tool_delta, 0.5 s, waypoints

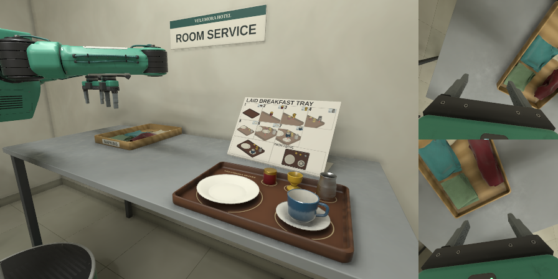R -492 112 1110, 0 100 0, 69 0 -72, 90. L -696 114 1341, 0 100 0, 98 0 -18, 91. Base. Camera 335, 0 25 97, 100 0 0

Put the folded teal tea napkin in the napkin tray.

done
